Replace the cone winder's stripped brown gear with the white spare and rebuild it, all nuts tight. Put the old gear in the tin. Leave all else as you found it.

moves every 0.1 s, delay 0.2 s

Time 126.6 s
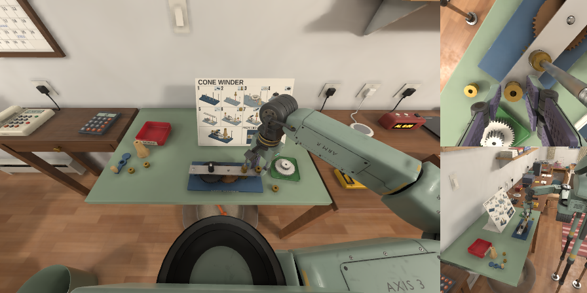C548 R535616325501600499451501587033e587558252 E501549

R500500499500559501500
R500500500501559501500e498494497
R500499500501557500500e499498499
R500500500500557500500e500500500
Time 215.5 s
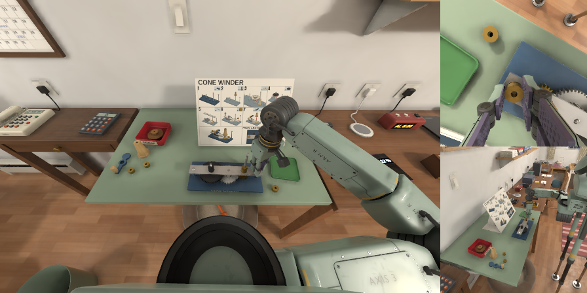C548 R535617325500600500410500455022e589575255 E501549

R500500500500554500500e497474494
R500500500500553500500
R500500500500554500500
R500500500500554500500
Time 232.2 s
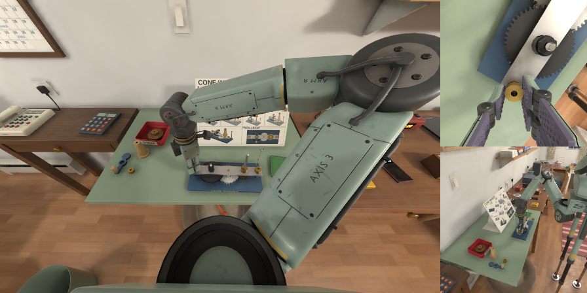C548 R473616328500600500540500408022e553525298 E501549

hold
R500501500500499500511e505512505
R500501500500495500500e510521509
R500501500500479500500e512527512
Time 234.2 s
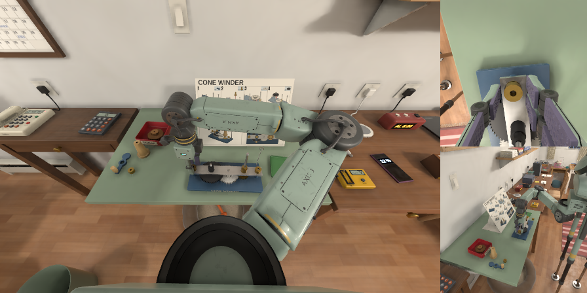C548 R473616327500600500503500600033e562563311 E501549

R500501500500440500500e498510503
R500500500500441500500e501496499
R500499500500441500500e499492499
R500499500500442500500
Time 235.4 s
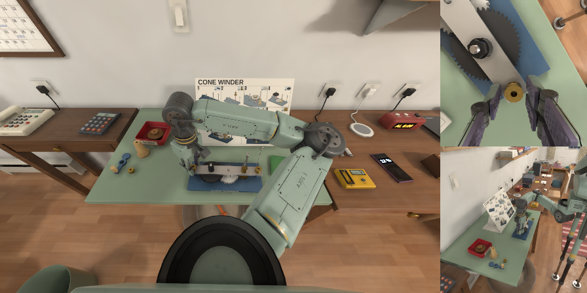C548 R473616327500600500450500414032e561573314 E501549

hold
R500500499500525500500
R500500499500549500493
R500500499500559500504
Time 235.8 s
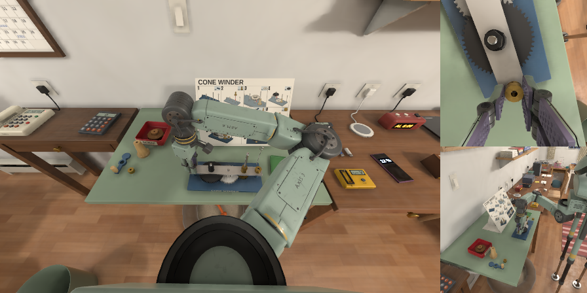C548 R473616327500600500465500406022e560574314 E501549

R500500500500558500500
R500500500500559500500
R499500500500558500500
R499500500500559500500e499477495
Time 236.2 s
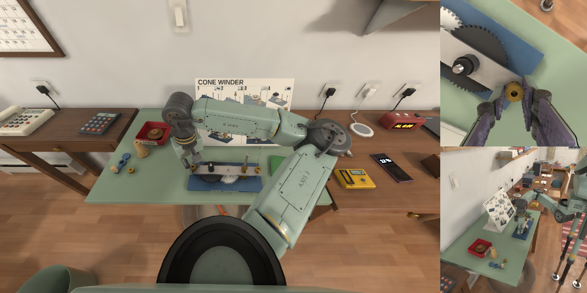C548 R473616327500600500408500460022e562568312 E501549

R500500500500559500500
R500500500500559500500
R500500500500558500500
R500500501500559500500
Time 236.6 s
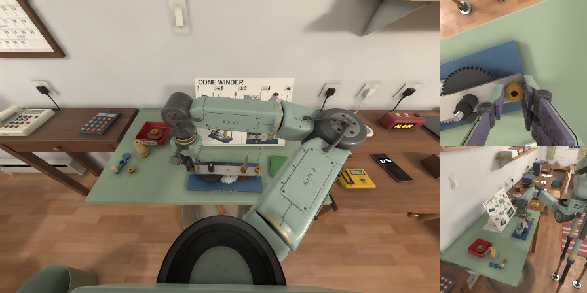C548 R473616327500600500410500544022e562559310 E501549

R500500501500559500500
R500500501500559500500e497484495
R500500501500558500500e499494498
R500500501500559500500e500500500
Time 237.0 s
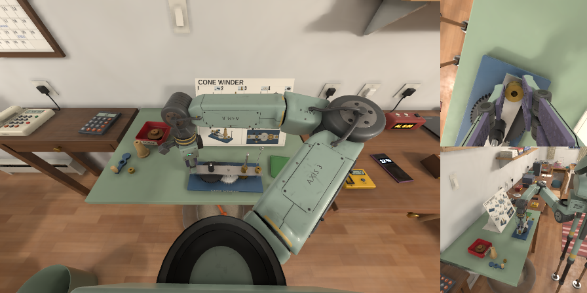C548 R473616327500600500478500597022e561550307 E501549

R501500501500559500500e500503501
R501500500500560500500e500503501
R501500500500559500500e500501500
R501500500499558500500e499495498
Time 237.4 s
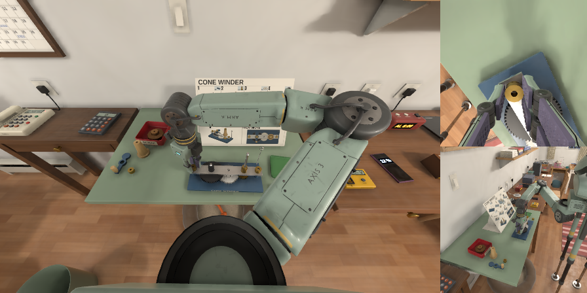C548 R473616327500600500560500580022e561548307 E501549

R501500500499559500500e500500500
R501500500500558499500e499500501
R501500500500558499500e499503502
R501500500500558500500e500499499
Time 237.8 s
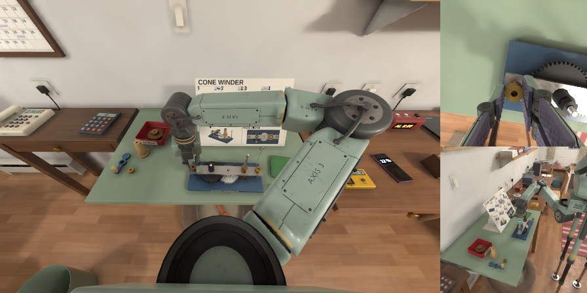C548 R473616327500600500600500504022e561548307 E501549

R501500499500559500500e500503501
R501500499500558500500
R501500499499555500511e498487495
R501500499499533500500
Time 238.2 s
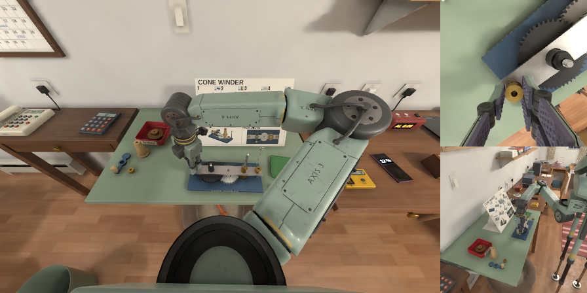C548 R473616328500600500568500427022e561548307 E501549

R500500499500508500500
R500500500500477500500
R500500500500453500500
R500500500500443500500e502525509
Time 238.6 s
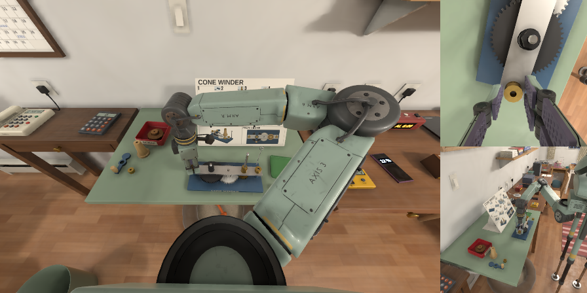C548 R473616327500600500524500403033e560545305 E501549

R500500500500441500500
R500500501500442500500
R500500500500442500500
R499500500500441500500
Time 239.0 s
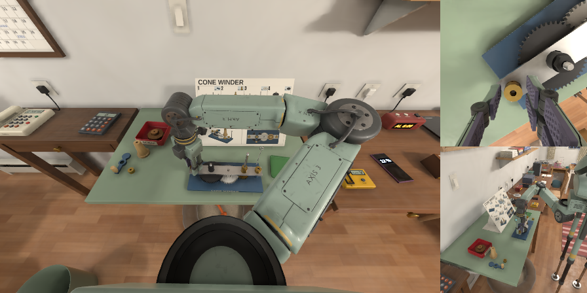C548 R473616327500600500585500448033e562554308 E501549

R500501500500442500500e499523507
R500501500500441500500
R500500500500441500500
R500500500500442500500
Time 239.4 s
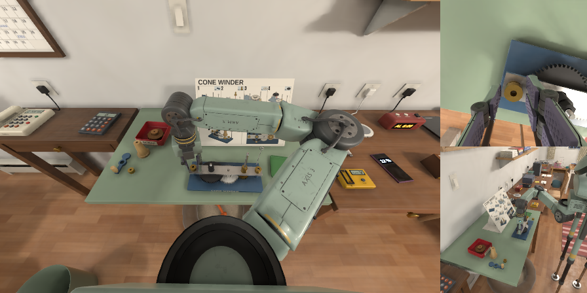C548 R473616327500600499595500532033e562563311 E501549

R500500500500441500500e500499500
R500500500501440500500
R500499499500441500500e500503501
R500500500500442500500e500496499
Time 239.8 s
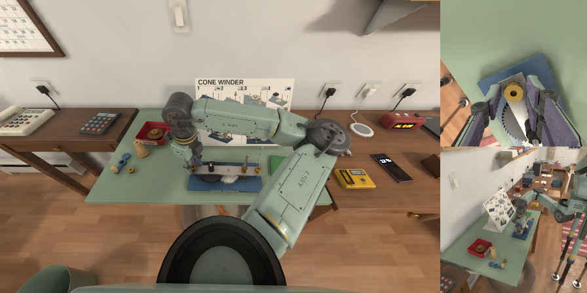C549 R473616327500600499535501594033e561568312 E501549

R500500501500442500500
R500500500500442500500e500500500
R500500500500442500500e501497499
R500500500500442500500
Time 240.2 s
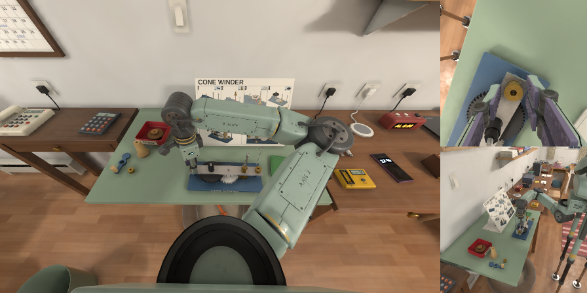C548 R473616327500600500450500587033e561568313 E501549

R500500500500442500500e500500500
R500501500500440500500e500496499
R500500500500442500500
R500500500500442500500e499499500
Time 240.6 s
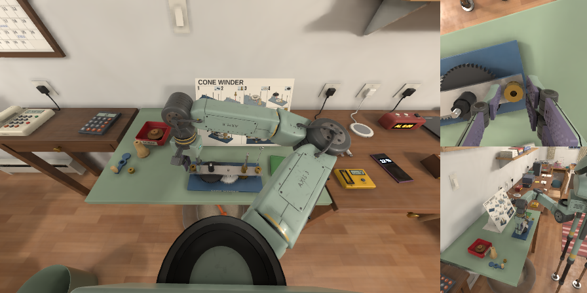C549 R473616327500600500401500517033e561568313 E501549

R500500500500442500500e500495499
R500500499500441500500
R500500500500446500483
R500500501500467500500
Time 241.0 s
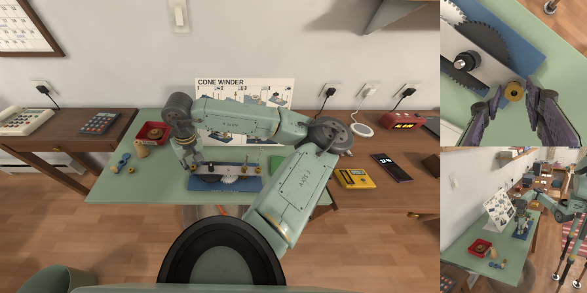C548 R473616327500600500424500435033e561567312 E501549

R500500500500488500500
hold
hold
R500500499500525500500
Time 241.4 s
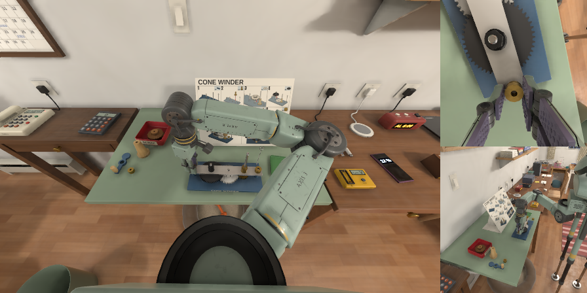C548 R473616327500600500467500406023e561571313 E501549

R500500499500549500493
R500500499500559500504
R500500500500559500500
R500500500499560500500
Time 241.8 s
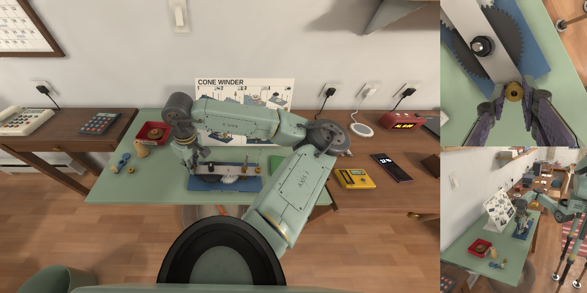C548 R473616327500600500436500423022e561568313 E501549

R500500500500560500500
R500500500500560500500
R500500500500559500500
R500500500500559500500
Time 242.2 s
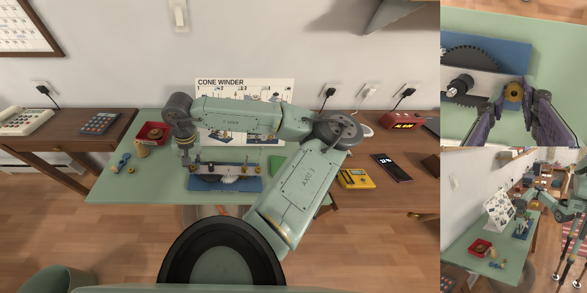C548 R473616327500600500400500500022e562560310 E501549

R500500500500559500500
R500500500500558500500e496474492
R500500500500558499500e498488497
R500500500500558499500e500495499
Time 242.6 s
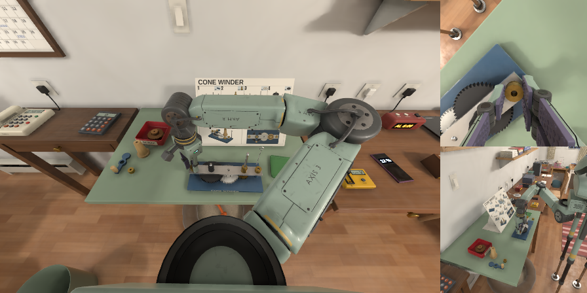C548 R473616327500600500437500578022e561551308 E501549

R500500500500560500500e500504502
R500500500500559500500e500500500
R500500501500559500500e501504501
R501500500500560500500e500500499
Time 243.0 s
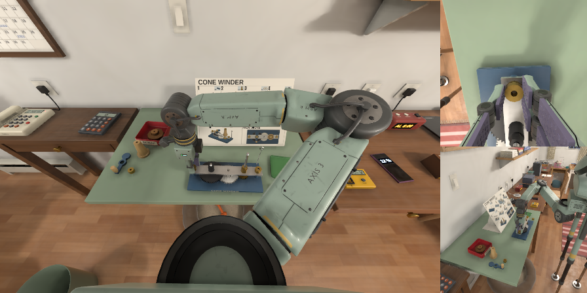C548 R473616327500600500520500598022e561548307 E501549

R501500500500559500500e500501500
R501500500500559500500e499500500
R501500500500559500500e500501500
R501500500500560500500e500499499
